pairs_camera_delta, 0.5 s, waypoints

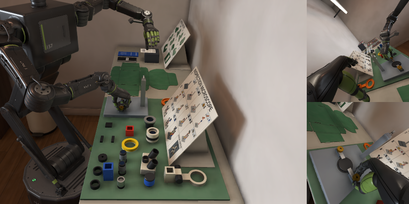R -166 27 1275, -7 84 54, 84 -24 48, 17, tips 15 32 124, 24 64 126, 7 63 125, -10 40 61, -21 40 55. L -25 -321 1430, 5 100 6, -21 -5 98, 96, tips 15 12 123, 21 -106 124, 4 -106 125, -13 -107 122, -28 -104 102. Base. Camera 778, 6 -84 -54

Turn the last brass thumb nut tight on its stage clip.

R: position x=+1 y=+0 z=-1 rotation rx=-4.4 ry=+52.2 rz=+33.6 grip=-15 thumb thumb_x=+3 thumb_y=+14 thumb_z=-5 index index_x=-2 index_y=-11 index_z=-4 middle middle_x=-1 middle_y=-7 middle_z=-3 ring ring_x=+0 ring_y=+1 ring_z=-4 little little_x=+0 little_y=+1 little_z=-3 | L: position x=+0 y=+0 z=+0 | base forward=+0 left=+0 turn_left=+0.0
